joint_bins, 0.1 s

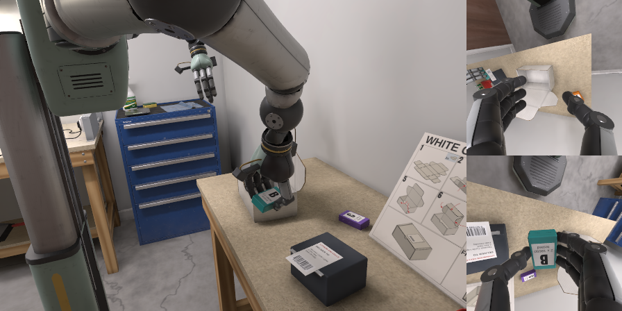R joints 91 76 -115 125 -51 2 27, 383 -252 1039, 4 41 -91, -32 87 37, 36, tips 0 -28 145, 23 26 146, 0 25 147, -23 25 147. L joints 116 79 -107 134 -71 21 42, 387 252 1205, 4 -40 -91, 32 87 -37, 60, tips 0 39 145, 23 -37 147, 0 -38 147, -23 -38 147. Torso joints 920. Base. Camera 125 -854 1367, 27 91 -33, 95 -31 -7

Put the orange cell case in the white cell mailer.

128 129 128 128 128 128 128 43 128 128 128 128 128 128 128 128 128 128 128 128 128 128 128 129 128 128 128 121 128 128 128 128 128 128 128 128 128 128 128 128 128 126 146 122
